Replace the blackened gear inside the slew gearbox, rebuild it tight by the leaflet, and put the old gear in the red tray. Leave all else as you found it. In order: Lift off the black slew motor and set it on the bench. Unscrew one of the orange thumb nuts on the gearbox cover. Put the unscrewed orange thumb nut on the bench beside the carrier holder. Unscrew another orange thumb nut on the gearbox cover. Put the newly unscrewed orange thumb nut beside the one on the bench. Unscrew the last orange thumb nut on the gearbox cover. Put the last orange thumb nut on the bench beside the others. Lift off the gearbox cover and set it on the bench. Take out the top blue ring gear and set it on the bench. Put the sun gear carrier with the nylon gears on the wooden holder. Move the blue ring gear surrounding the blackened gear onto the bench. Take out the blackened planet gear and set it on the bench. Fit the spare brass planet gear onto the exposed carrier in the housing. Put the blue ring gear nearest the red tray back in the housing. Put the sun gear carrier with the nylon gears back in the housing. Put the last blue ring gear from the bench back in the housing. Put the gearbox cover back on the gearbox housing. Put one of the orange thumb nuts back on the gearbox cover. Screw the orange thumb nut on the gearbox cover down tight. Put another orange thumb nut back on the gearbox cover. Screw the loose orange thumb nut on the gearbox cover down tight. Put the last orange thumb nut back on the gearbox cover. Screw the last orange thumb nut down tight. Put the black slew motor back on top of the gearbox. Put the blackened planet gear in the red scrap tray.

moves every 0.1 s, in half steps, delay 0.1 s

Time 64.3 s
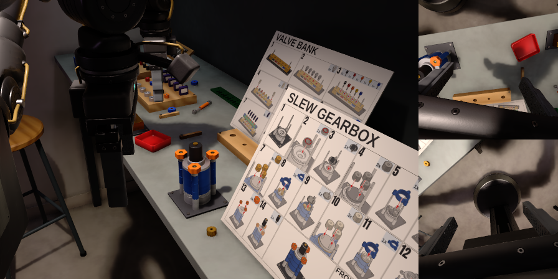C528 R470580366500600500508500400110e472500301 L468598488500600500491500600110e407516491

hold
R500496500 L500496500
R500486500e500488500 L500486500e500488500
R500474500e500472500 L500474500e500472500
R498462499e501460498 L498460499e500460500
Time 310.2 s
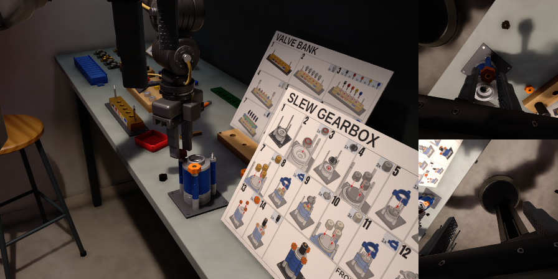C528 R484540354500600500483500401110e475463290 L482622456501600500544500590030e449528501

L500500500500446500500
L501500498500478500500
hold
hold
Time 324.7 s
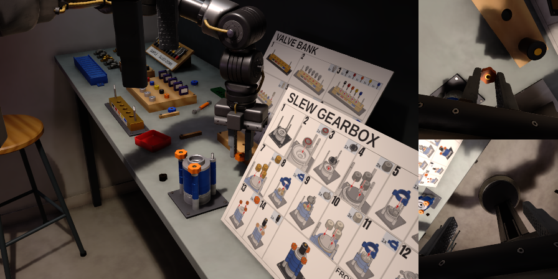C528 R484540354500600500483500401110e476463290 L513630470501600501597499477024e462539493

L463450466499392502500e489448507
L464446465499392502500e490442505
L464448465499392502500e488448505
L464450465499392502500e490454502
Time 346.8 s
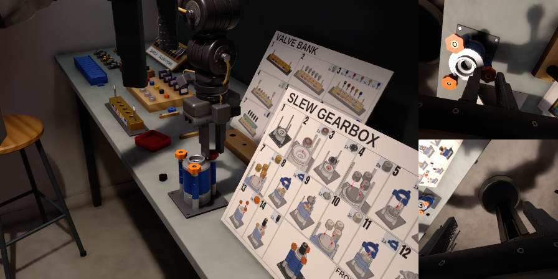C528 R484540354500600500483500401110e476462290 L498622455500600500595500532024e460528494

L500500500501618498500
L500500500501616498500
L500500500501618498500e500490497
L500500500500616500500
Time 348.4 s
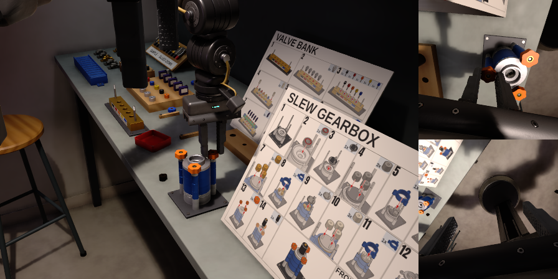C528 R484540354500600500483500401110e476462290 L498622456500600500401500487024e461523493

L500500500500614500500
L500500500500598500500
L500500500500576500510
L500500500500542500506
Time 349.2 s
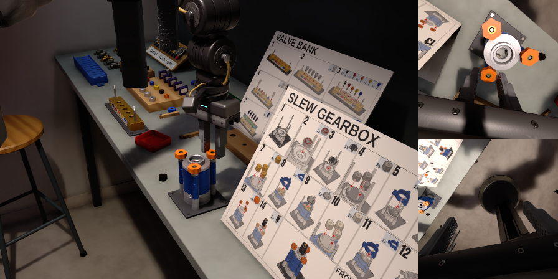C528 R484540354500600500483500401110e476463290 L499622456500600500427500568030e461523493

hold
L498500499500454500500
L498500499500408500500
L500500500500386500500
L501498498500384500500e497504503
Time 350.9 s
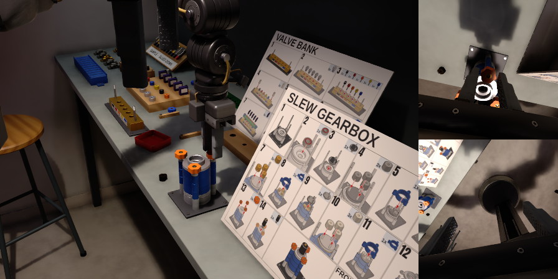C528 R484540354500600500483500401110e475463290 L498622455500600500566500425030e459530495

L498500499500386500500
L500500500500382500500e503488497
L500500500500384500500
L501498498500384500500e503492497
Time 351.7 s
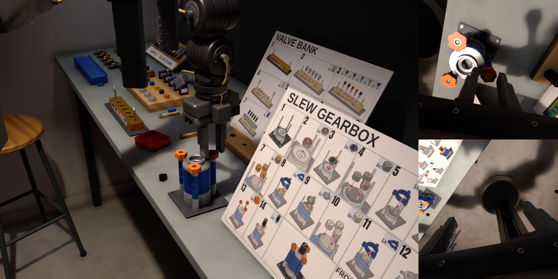C528 R484540354500600500483500401110e475463290 L498622455500600500569499573030e459531495

L498498499499400502500
L500498500499418502469e503486497
L498502499500452500500
hold
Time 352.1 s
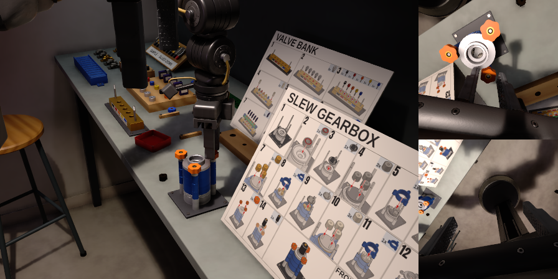C528 R484540354500600500483500401110e475463290 L498622455500600500517500598028e459529494

L500498500500496500500
hold
hold
hold
hold
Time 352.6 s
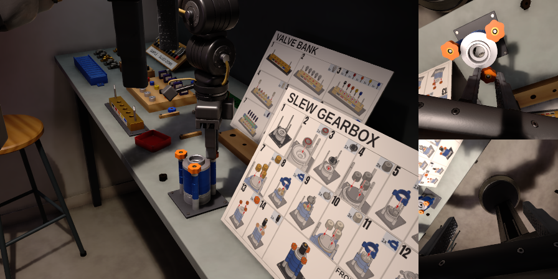C528 R484540354500600500483500401110e475463290 L498622455500600500516500599024e459529494

L500498500500548500500
L500498500500594500500
L500498500500616500500
L501498498500616500500e503488497
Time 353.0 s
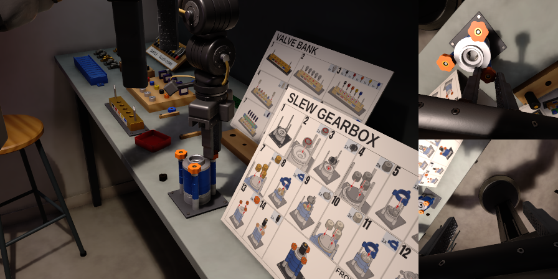C528 R484540354500600500483500401110e475463290 L498622455500600500564500577024e459529494

L501498498500616500500
L500498497500616500500
L498498499500616500500
L498498499500618500500e503486497
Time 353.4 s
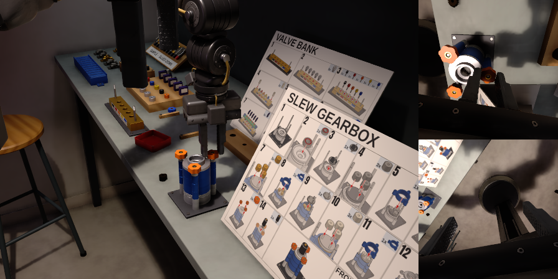C528 R484540354500600500483500401110e475463290 L498622456500600500600500506024e459527494

L498498499501618498500
L498498499501618498500
L498498499500616500500
L498498499500616500500e503488497
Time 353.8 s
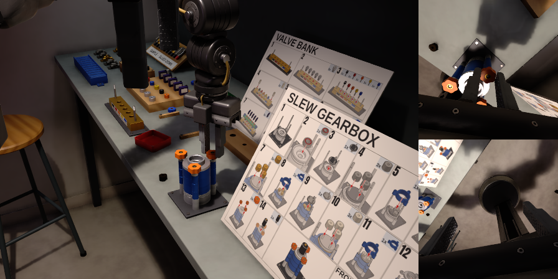C528 R484540354500600500483500401110e476463290 L498622455500600500571500429024e460525493

L498498499500616500500
L498498499500618500500
L498498499500616500500
L498498499500618500500e499504502
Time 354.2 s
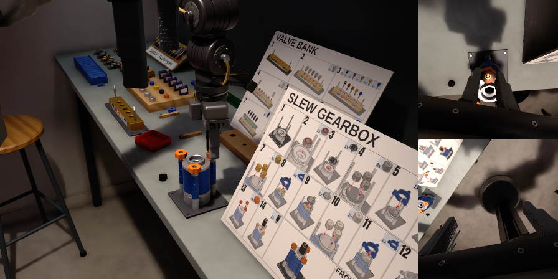C528 R484540354500600500483500401110e476462290 L499622455500600500495500400024e460523493

L498498499500618500500
L498498499501616498500
L497498500501614498500
L499498502501618498500
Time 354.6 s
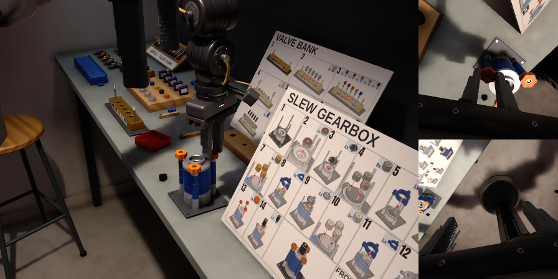C528 R484540354500600500483500401110e476462290 L498622455500600500423500436024e460524493

L499498502503618500500
L499498502503618500500e500504500
L499498502501618498500
L498498499500618500500
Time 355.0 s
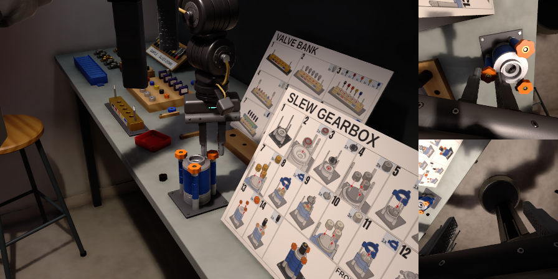C528 R484540354500600500483500401110e476463290 L498622456500600500401500514024e460524493

L498498499500606500500
L498498499500586500510
L498498499500552500507e504492495
hold
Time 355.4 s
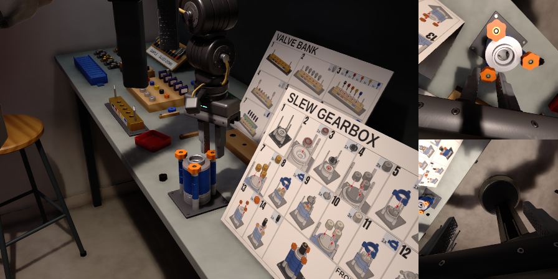C528 R484540354500600500483500401110e476463290 L498622455500600500425500567034e460523493

hold
hold
hold
hold
hold
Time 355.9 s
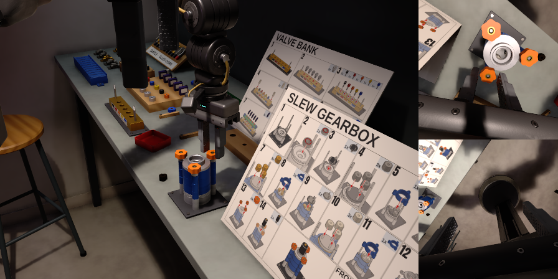C528 R484540354500600500483500401110e476462290 L498622455500600500427500568031e461523493

hold
L502474501500484500500
L510452506500462500500
L534452521500432500500
L560468537500406500509
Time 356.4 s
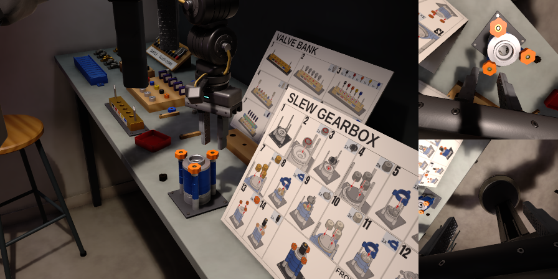C528 R484540354500600500483500401110e476462290 L501615457500600500412501547031e459520493

L581488553500396500500
L592502559500398500500e537508471
L594508559500400500500
L592510559500400500500
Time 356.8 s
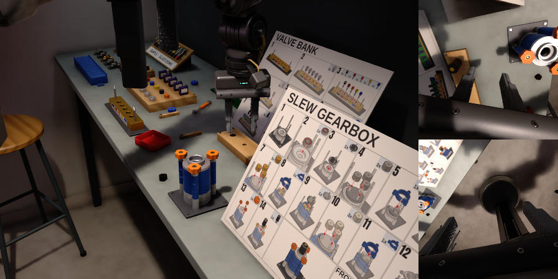C528 R484540354500600500483500401110e475463290 L519614469500600500403500475040e466521488

L581524553500396500500
L568540544501396498500
L542556528501410498500
L518558513501434498500
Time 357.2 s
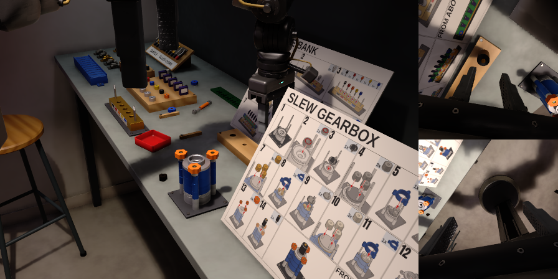C528 R484540354500600500483500401110e475463290 L533621478500600499443499418040e476530480

L503538503501464498500
L500512500501488498500
hold
hold
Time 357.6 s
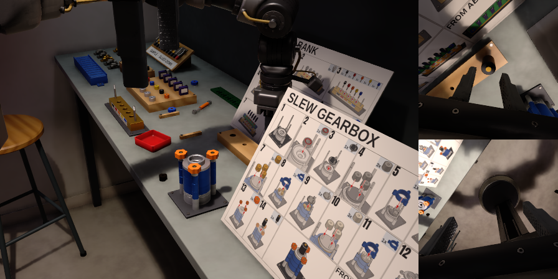C528 R484540354500600500483500401110e475463290 L533626478500600500458500409040e476534479

L501518498
L501534498
L498544499
L500540500
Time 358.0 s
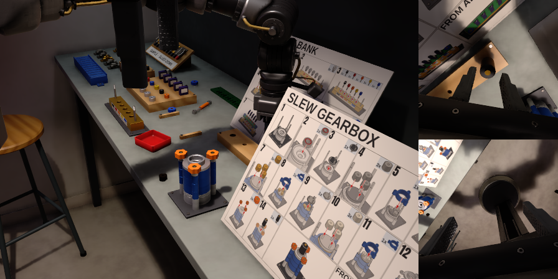C528 R484540354500600500483500401110e475463290 L534631478500600500458500409040e477538478

L500534500
L500522500500502500460
L500510500
L500502500500500500500
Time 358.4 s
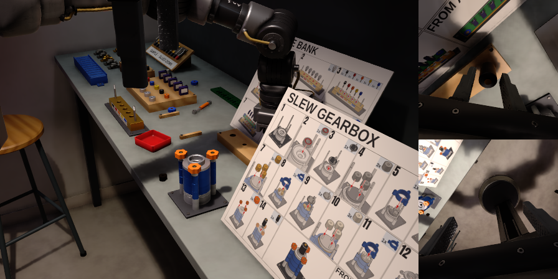C528 R484540354500600500483500401110e475463290 L534637478500600500457500410037e478541477

hold
hold
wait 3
L498476499
L497452497500498500500
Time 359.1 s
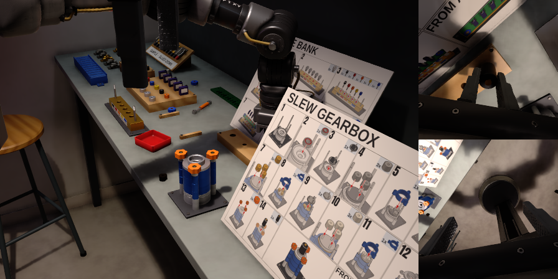C528 R484540354500600500483500401110e475463290 L534637478500600500457500410026e478540477

L486428491500486500500
L467420480500476500500
L445426466500472500500e452448548
L425444455500472500500e450448544
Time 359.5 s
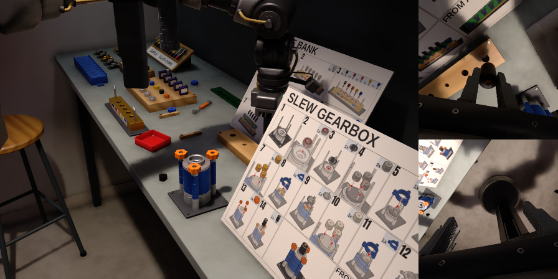C528 R484540354500600500483500401110e475463290 L530622475501600500467500405026e471531485

L413454448499470502500e448446540
L411456444499470502500e452454533
L411456444499470502500e458458525
L413456445499470502500e462464520
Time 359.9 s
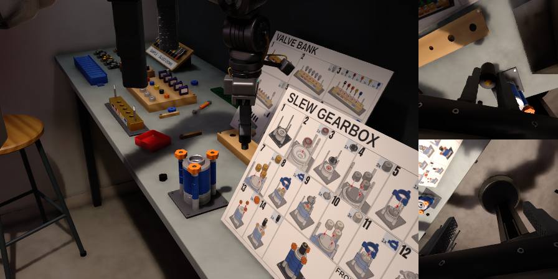C528 R484540354500600500483500401110e475463290 L512612465501600501488501401026e461521492

L412456446499470502500e466462516
L415464449500470503500e474464509
L430492456499468502500e486480504
L447524466497470503500
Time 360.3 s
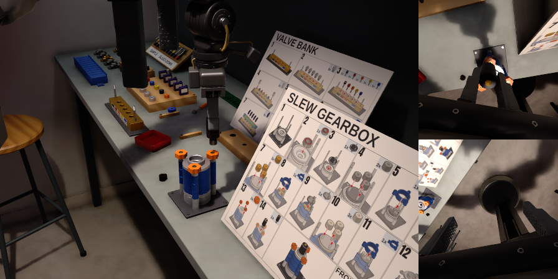C528 R484540354500600500483500401110e476463290 L495604454501600501509501400026e455515495

L471542481497480503500
L490546494
L500542500
L500534500
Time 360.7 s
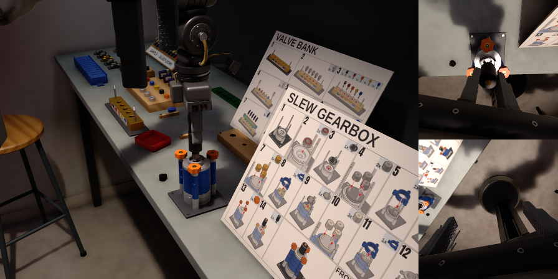C528 R484540354500600500483500401110e476463290 L490613451500600500521500402026e457520495

L498524499
L498518499
L498512499
L498504499500500500500
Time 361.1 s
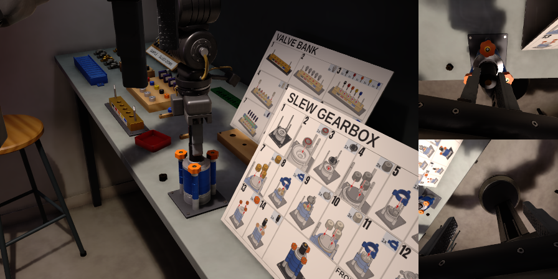C528 R484540354500600500483500401110e476463290 L490618451500600500521500402026e458522495

hold
hold
L498508499
L498516499
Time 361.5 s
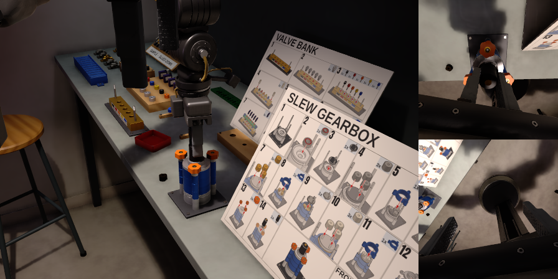C528 R484540354500600500483500401110e476463290 L490618451500600500521500402026e458522495

L498520499
L498524499
L498524499
L498522499
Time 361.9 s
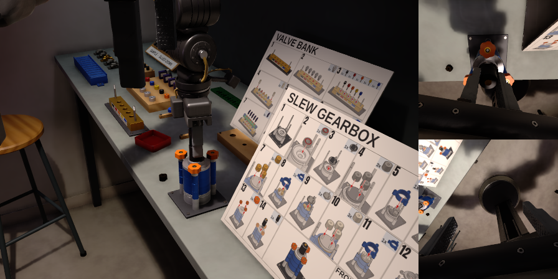C528 R484540354500600500483500401110e476463290 L490618451501600501521501402026e458523494

L498516499
L498508499
L498500499
L498494499
